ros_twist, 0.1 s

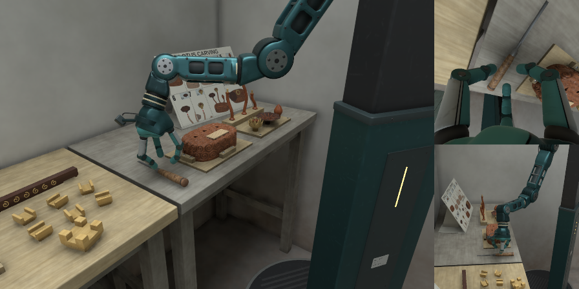R 167 461 62, 13 -12 -98, 53 -83 17, 41, tips 0 -29 152, 25 14 152, -25 14 152. Base. Camera -581 535 443, 87 -27 -42, -30 -95 -1

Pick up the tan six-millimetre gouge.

twist: {linear: {x: -0.016, y: 0.044, z: -0.041}, angular: {x: -0.02, y: 0.08, z: -0.14}}
gripper: {position: 0.042}
thumb: {thumb_x: 0.000, thumb_y: 0.000, thumb_z: 0.000}
index: {index_x: 0.000, index_y: 0.000, index_z: 0.000}
middle: {middle_x: 0.000, middle_y: 0.000, middle_z: 0.000}
cmd_vel: {linear: {x: 0.000, y: 0.000}, angular: {z: 0.00}}
